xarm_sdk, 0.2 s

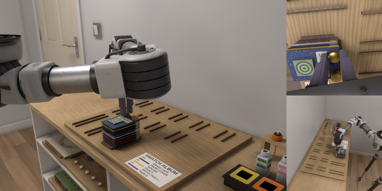R 616 18 109, 0 0 -100, 99 15 0, 21. Base. Camera 127 -674 448, 60 73 -32, 77 -64 -2
arm.set_servo_cartesian([615.8, 18.0, 109.2, -179.9, 0.3, 98.5])
arm.set_gripper_position(161)
base.move(0.0, 0.0, 0.0)

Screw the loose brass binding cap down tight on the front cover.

arm.set_servo_cartesian([615.7, 18.1, 108.2, -179.9, 0.3, 66.0])
arm.set_gripper_position(0)
base.move(0.0, -0.2, 0.0)
